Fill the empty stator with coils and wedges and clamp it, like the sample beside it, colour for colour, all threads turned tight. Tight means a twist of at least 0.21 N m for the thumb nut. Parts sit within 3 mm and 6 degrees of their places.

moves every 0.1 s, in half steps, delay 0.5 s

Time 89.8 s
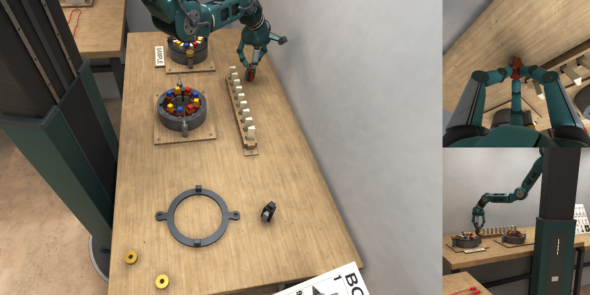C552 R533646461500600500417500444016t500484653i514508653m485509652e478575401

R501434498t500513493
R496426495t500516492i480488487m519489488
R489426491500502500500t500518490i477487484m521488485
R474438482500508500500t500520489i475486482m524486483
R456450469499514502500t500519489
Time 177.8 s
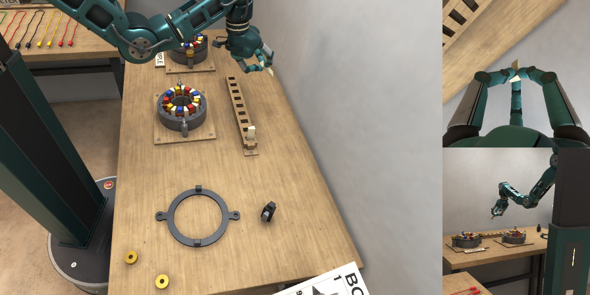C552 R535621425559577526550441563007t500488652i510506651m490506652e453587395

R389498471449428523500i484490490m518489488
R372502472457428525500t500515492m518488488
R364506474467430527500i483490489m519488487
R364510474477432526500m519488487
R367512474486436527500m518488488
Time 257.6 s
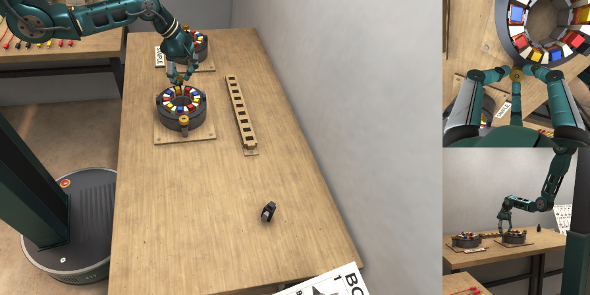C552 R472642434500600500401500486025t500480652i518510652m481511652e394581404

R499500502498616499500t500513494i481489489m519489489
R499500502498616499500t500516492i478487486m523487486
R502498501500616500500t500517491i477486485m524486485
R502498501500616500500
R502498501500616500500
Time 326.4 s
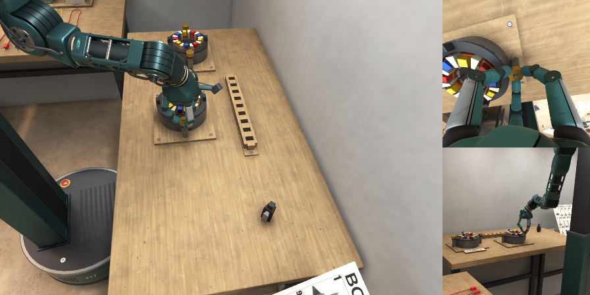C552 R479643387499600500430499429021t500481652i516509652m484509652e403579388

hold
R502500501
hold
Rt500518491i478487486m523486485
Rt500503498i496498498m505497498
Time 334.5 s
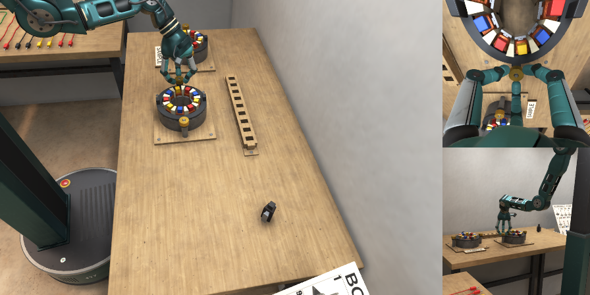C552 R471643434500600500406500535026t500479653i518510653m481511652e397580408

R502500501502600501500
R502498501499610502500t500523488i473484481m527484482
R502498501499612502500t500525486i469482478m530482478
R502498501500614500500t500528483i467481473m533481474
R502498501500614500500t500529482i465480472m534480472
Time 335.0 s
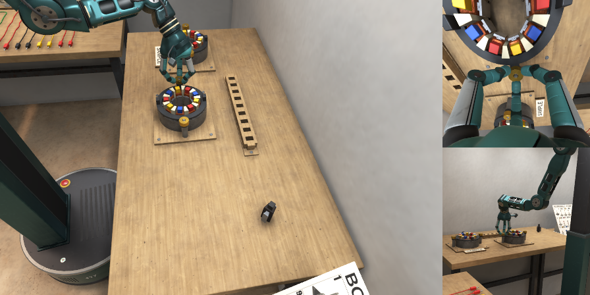C552 R471643434500600501423500564022t500481652i516509652m483510652e401578411

R502498501499614502500
R502498501501614503500m534480473
R501498498502614501500
R501498498500612500500
R501498498500612500500
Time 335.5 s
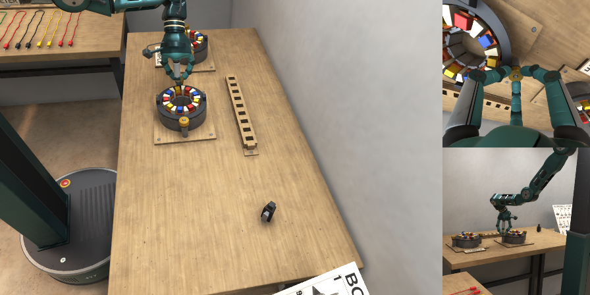C552 R471643434501600500513499599021t500481652i515509652m483510652e418567420

R501496498500614500500
R501496498502614501500
R499498497503614499500
R499498497501614498500
R499498497501614498500
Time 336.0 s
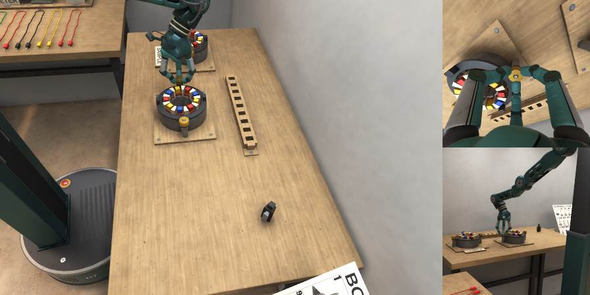C552 R471643434500600500592500540021t500481652i515509652m483510652e434553419

R498498499501614498500
R498498499501614498500
R498496499501614498500
R498496499501616498500
R498498499501616498500
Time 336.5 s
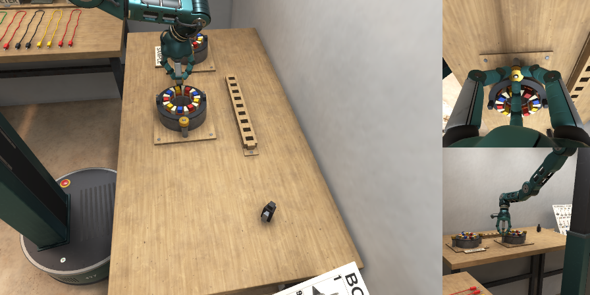C552 R472643434500600500582500442021t500481652i515509652m483510652e425565408

R498498499501616498500
R498498496499618497500
R497498498499614497500t500527484i464479471
R497498501502594497500
R500498500500570496500
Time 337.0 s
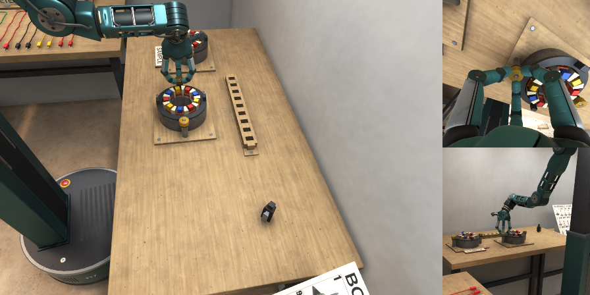C552 R472643434499600500494500400020t500482651i516509652m483510651e407577402

R500506500499538497500i466480472m530483477
hold
Rm531482475
R499508502498504499500
hold
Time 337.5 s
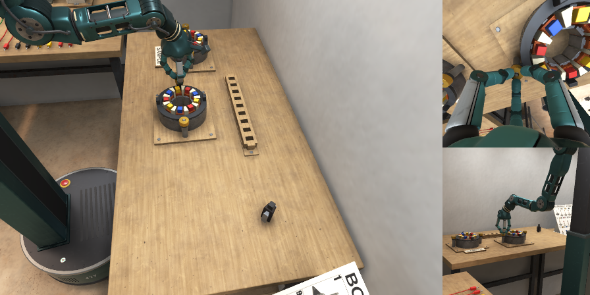C552 R471641434500600501420501440013t500487649i514508651m486508650e395581402

hold
R499504502
R499500502t500514492i476486483m523487484
R499492502t500499499i495497495m505497496
R499488502500502500500t500487503i509505501m492505502
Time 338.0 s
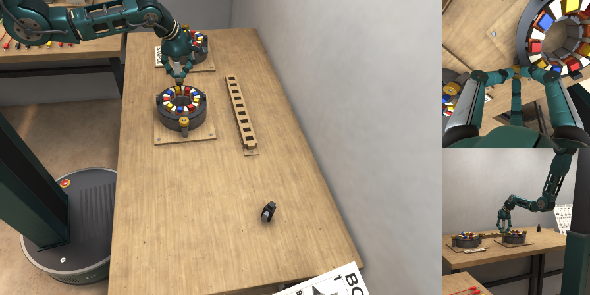C552 R472641434500600500417500445013t500487649i514508651m486508650e395582402

R499486502t500484503i511507501m489506502
Ri513507502m487507503
R499498497t500495501i507504501m493504501
Ri502501501m498501501
hold
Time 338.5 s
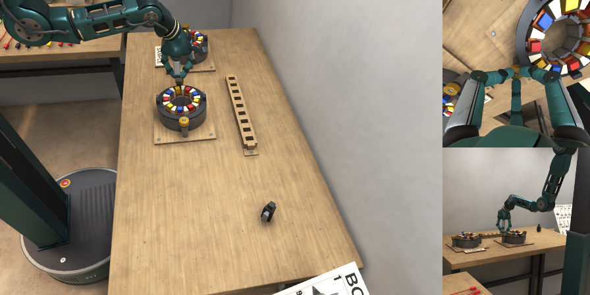C552 R471641434499600500416499445015t500485649i514508650m486508650e394582402

Ri499499500
hold
R501500498
hold
hold
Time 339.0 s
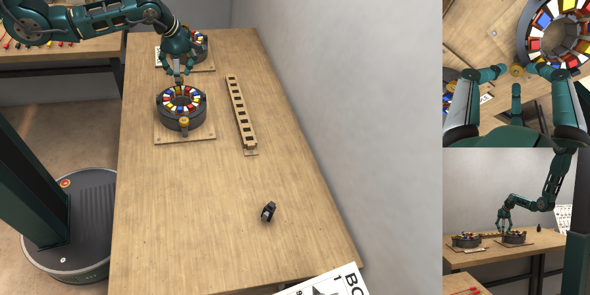C552 R471640434500600500416500445040t500472652i525515653m475514653e394582402

hold
R500488500
R498472499t500497500i502501500m498501499
R497452498t500492500i507504500m493504499
R492436498t500486500i512507500m488507500
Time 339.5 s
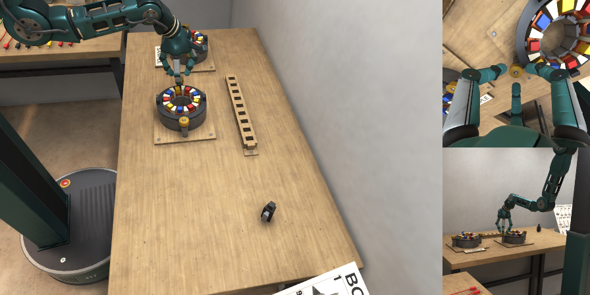C552 R472640434500600500416500445040t500472652i524514652m476514653e395582402

R477422491t500488500i511507500m488507500
R458416484t500492500
R442420477m496502500
R434432474
R445452479
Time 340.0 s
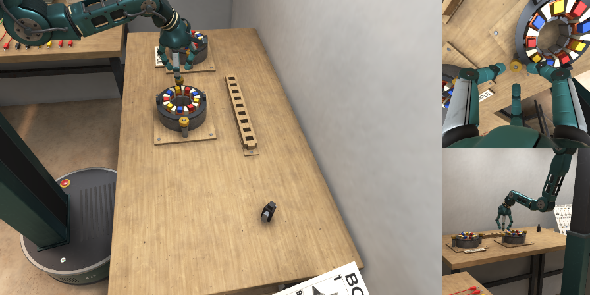C552 R471630434500600500416501445053t500465652i530517652m470517652e394582402

R464470486
R484486492
hold
hold
hold
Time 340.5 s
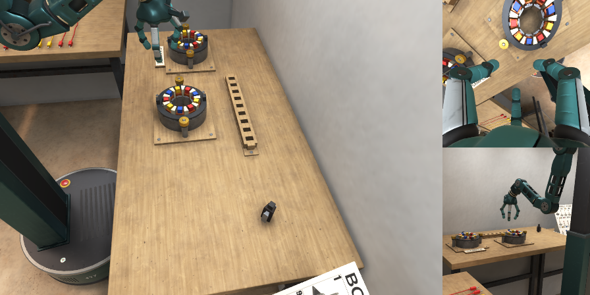C552 R457612428501600500416501446070t500457652i537521652m463522652e386584399

hold
R499500502
R499500502
hold
hold
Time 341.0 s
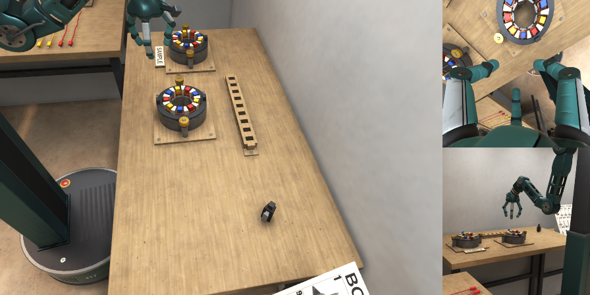C552 R455610427500600500416500445070t500457652i537522652m463522652e386584399

hold
hold
hold
hold
hold
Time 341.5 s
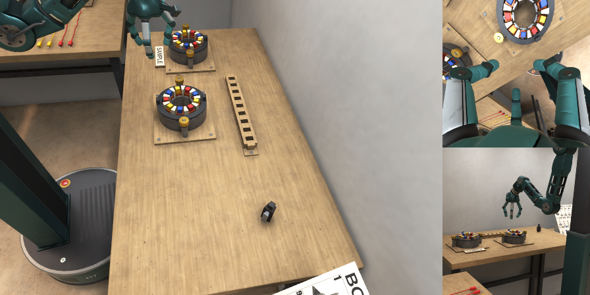C552 R455610427500600500416500445070t500457652i537522652m463522652e386584399

hold
hold
hold
hold
hold
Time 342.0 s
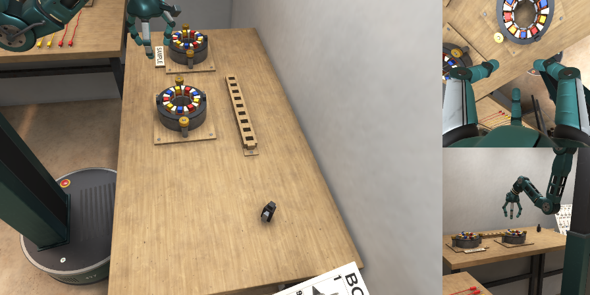C552 R455610427500600500416500445070t500457652i537522652m463522652e386584399

done
